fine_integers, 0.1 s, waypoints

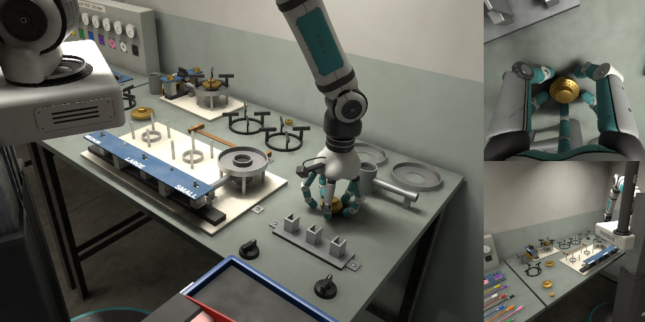R 587 -173 6, 0 0 -100, 73 68 0, 63, tips 0 -40 147, 38 -12 147, 23 32 146, -23 32 146, -37 -12 147. Base. Camera 71 -805 589, 36 78 -51, 91 -41 0
58743,-17251,645,12489,28826,5,6314,0,-3971,14655,3764,-1215,14666,2332,3181,14634,-2329,3198,14641,-3730,-1199,14662,0,0,0

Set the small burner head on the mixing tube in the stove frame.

58750,-17218,635,12487,28828,-1,4866,0,-3111,14654,2938,-950,14668,1940,2587,14635,-1841,2540,14644,-2904,-934,14664,-4,8,-3
